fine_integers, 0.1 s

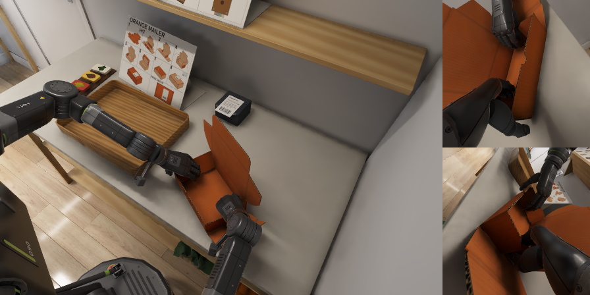R 544 -118 21, 37 7 -93, 0 100 7, 0, tips 15 44 121, 19 57 125, 4 53 125, -12 50 121, -27 49 109. L 488 100 36, 17 22 -96, -67 74 4, 77, tips 15 -1 125, 21 -93 126, 4 -93 126, -12 -95 122, -27 -92 108. Base. Camera 267 -421 894, 38 49 -78, 80 -60 1
54446,-11824,2074,261,27589,1002,0,1533,4443,12126,1877,5661,12548,394,5281,12519,-1187,4955,12096,-2740,4911,10856,48801,10019,3561,-10370,26982,2068,7651,1503,-134,12461,2095,-9305,12574,394,-9265,12553,-1202,-9515,12153,-2671,-9243,10795,0,0,0

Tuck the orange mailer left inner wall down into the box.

53967,-12108,-170,191,27890,731,0,1969,7117,10656,1968,3531,11605,517,4252,12000,-1173,4612,11918,-2729,4903,10853,49130,10907,3029,-8790,28390,1506,6724,1489,-799,12442,2096,-9056,12576,395,-9007,12498,-1202,-9415,12153,-2815,-9175,10827,-6,1,2
